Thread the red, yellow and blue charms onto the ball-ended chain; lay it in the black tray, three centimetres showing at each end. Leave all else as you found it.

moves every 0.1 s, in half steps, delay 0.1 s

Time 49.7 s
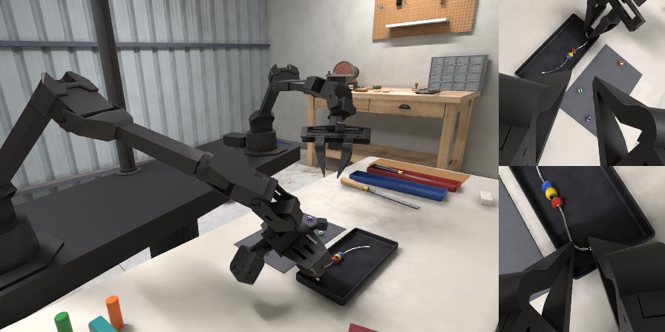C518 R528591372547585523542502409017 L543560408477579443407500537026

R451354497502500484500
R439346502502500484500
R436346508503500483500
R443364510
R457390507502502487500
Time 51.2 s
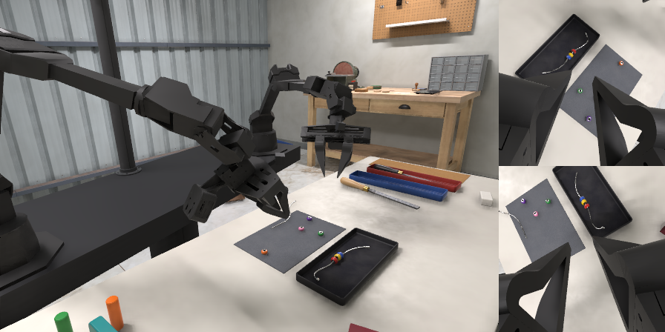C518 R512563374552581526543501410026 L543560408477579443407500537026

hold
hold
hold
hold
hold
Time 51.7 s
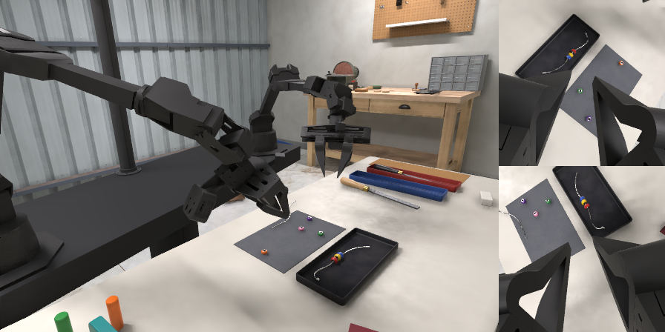C518 R512563374552581526543501410026 L543560408477579443407500537026

done
